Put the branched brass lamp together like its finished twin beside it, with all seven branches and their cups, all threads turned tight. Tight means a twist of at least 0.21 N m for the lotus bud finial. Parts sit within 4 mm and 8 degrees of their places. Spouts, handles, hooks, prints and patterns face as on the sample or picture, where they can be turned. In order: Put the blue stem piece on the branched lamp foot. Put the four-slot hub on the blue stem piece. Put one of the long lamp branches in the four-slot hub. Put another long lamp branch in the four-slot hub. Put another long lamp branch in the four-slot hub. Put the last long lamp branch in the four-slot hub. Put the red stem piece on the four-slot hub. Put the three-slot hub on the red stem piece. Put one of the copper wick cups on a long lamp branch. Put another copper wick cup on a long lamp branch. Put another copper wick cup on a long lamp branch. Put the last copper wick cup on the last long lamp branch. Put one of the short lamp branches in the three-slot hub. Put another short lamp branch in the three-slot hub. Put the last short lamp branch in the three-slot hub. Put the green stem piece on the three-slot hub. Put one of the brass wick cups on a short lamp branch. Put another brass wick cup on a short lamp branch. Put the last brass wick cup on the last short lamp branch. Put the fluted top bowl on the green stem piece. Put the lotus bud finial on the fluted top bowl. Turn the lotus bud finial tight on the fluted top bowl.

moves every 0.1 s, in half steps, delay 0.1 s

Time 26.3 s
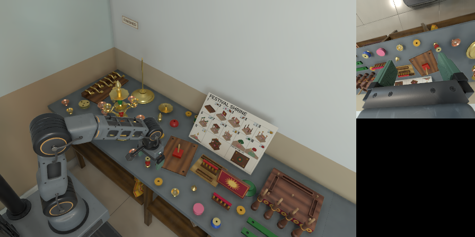C545 R489713399501600500423500564094e421633359

hold
R500496500
R500484500e500484500
R500468500e500466500
R500454500e500456500
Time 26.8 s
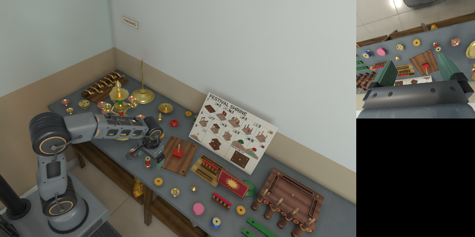C545 R489712399501600500423500564094e421632359

R500446500e497456498
R500450500e498458499
R500456500e500458500
R500458500e500458500
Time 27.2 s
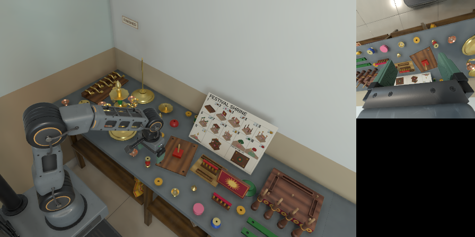C545 R489701399501600500423500564094e420622359

R500458500e500458500
R500460500e500458500
R500462500e502458501
R500468500e503458502
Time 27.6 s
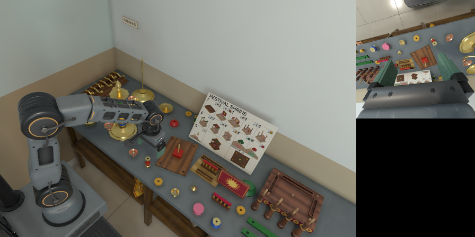C545 R489692399501600500423500564094e420613359

R500480500e505468503
R500494500
hold
hold
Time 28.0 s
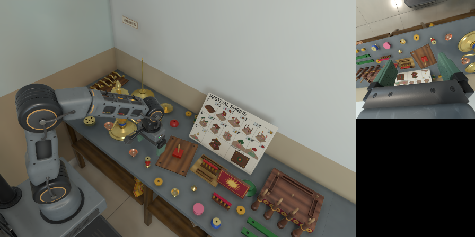C545 R489688399500600500423500564094e421607359

hold
R503500499500502500500
R507506495499508502500
R515514490495516504500
R525524484493526508500
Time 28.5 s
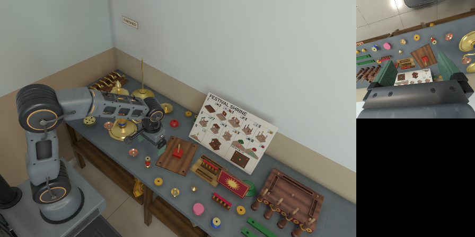C545 R490688398500600500425500566094e422607359

R530530480492532509500
R531532478492536509500
R530530480492536509500
R531530481492536509500
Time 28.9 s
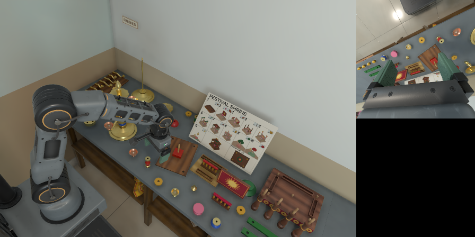C545 R496694395493600496441500581094e430609362

R531530481494538510500
R530530480494538510500
R529530482495536513500
R530530483497536514500
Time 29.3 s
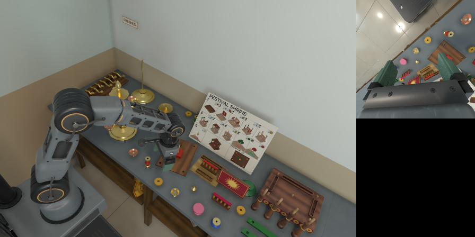C545 R502701390484599494465500594094e440614365

R530530483498536512467
R529530482499536511500
R530530483498536512500
R532532484499538513500
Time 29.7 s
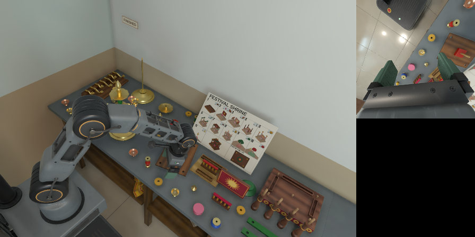C545 R508707387473596498491500600094e451619365

R533532482502536513500
R530532483502536513500
R532532484502536513500
R534532485505538512500
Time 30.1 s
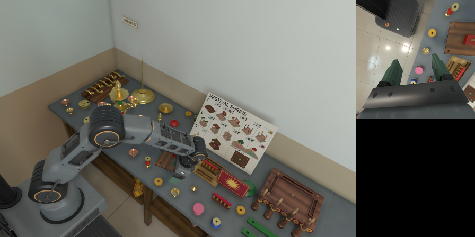C545 R515714383464593507519500598063e461627363

R535532483505538512500
R533532482505536512500
R534534485506536510500
R537534484506536510500
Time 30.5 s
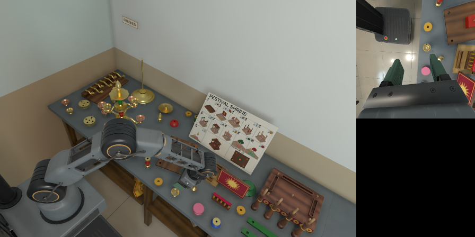C545 R523721380459589520545500590061e470636360

R537532484509538509500
R537532484509538509500
R537532484509536509500
R537534484509536508500
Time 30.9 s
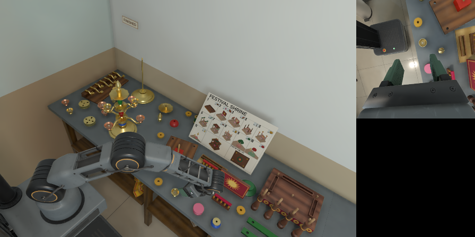C545 R530728376460584536567500574061e476645355

R537534484510538506500
R537532484510538506500
R538532485512536507500
R538534485512536507500
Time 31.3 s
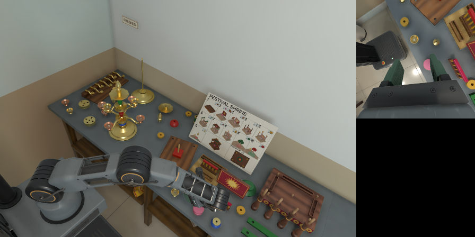C545 R538735373468579552585500553061e481654349

R539534483511538504500
R539532483512538502500
R540532481512538502500
R540534481512538502500
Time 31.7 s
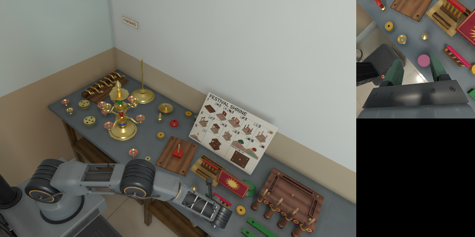C545 R547742369481572566596500528061e484663344

R543534481513538501500
R543534481512536500500
R543534481512536500500
R543534481513538498500
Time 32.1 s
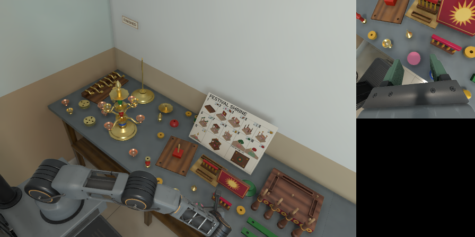C545 R556749365499565576600500502061e485672339

R541534480513538498500
R541534480511536497500
R539532480509532496500
R529524484508526498500
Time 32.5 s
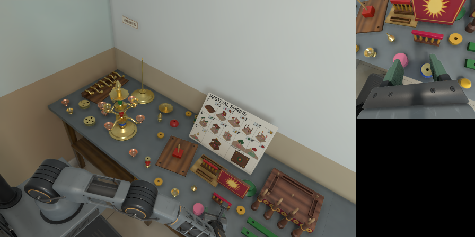C545 R565756361520558579597500475061e485680336

R519514490505518498500
R511506497
R503502499501502498500
hold
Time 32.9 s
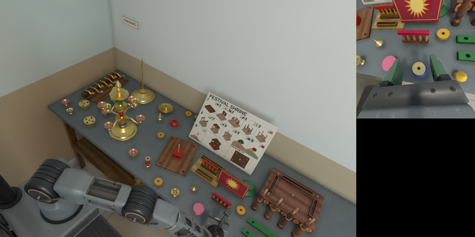C545 R569760359532555577592500462061e485685335

hold
hold
R503520502
R506540506
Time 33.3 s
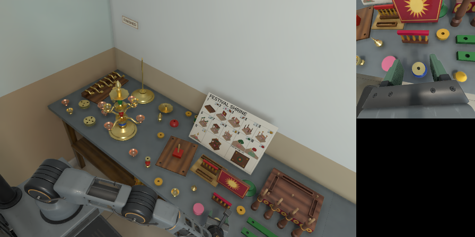C545 R569760359532554578592500462061e485685335

R504550505499500502500
R502546501
R500542500
R500534500
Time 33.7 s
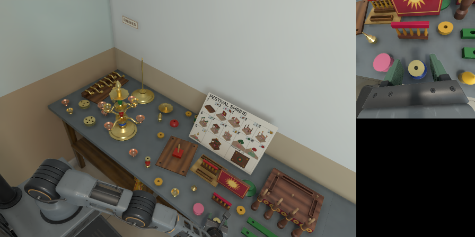C545 R570769360532555577593500462061e485696335

R500518500
hold
hold
R500500500500500500460
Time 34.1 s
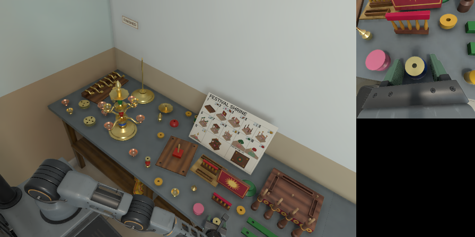C545 R570773360532555577592500462061e483703336

R500500500500500500460
R500502500500500500460
hold
R500500500500500500460
R500498500500500500490
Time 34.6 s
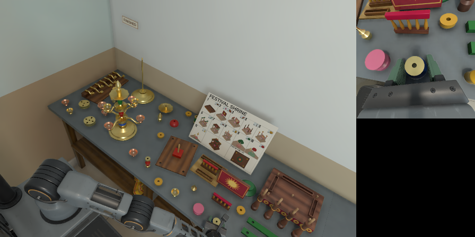C545 R570774360532555577592500462048e483703336

R500498500500500500490
R500498500500500500490
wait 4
R500478500500498500505
R497456501500492500500
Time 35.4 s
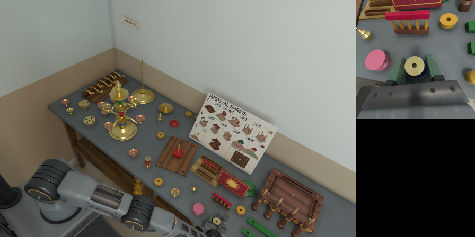C545 R570773360531555577593500462047e483703336

R488442500498482499500
R477442501497470501500
R467446502497464501500
R458456502497462501500
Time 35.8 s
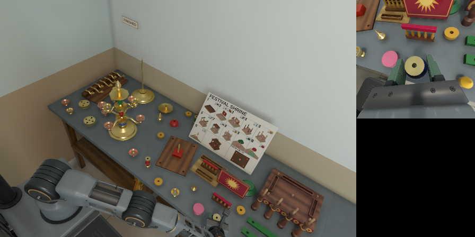C545 R567762360519556580597500477048e485694335

R453462501497460501500
R452468500497460501500
R451472502497460501500
R449476501497460501500
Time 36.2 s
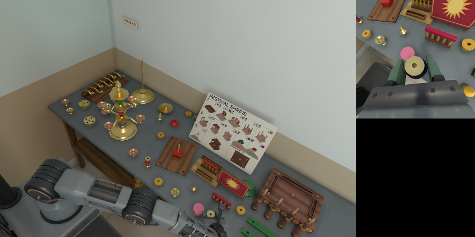C545 R558754360497558581600500504048e485688335

R447480500497460501500
R448480498498460499500
R449482497500460500500
R452482496500460500500
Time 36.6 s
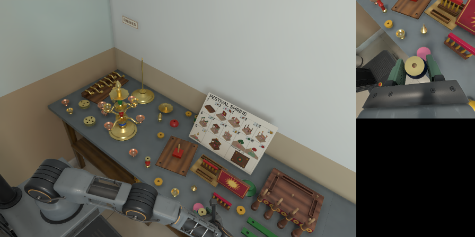C545 R547750360474560576595499533048e486683336

R454484497497460501500
R455484498497460501500
R456484496498460499500
R459484495500460500500
